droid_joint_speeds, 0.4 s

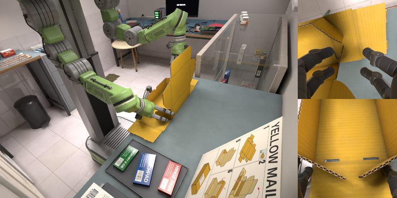R joints 11 7 51 36 85 -123 38, 565 -121 32, 1 67 -74, 100 -2 0, 126, tips 19 -76 146, 18 89 138, -18 69 147, -18 -69 147. L joints -2 0 67 49 59 -142 -47, 570 164 114, 11 -7 -99, 27 96 -4, 45, tips 19 31 146, 18 -29 146, -18 -30 146, -18 31 146. Torso joints 735. Base. Camera 895 -583 544, -48 63 -61, 83 54 -10

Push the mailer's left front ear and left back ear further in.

[0.00, 0.03, -0.09, 0.07, 0.00, -0.01, 0.01, 0.00, 0.000, 0.000, 0.000, 0.000, 0.000, 0.000, 0.000, 0.000, 0.000, 0.000, 0.000, 0.000, 0.16, -0.17, -0.04, -0.04, -0.37, 0.54, -0.01, 0.60, 0.000, 0.000, 0.000, 0.000, 0.000, 0.000, 0.000, 0.000, 0.000, 0.000, 0.000, 0.000, 0.008, 0.000, 0.000, 0.000]
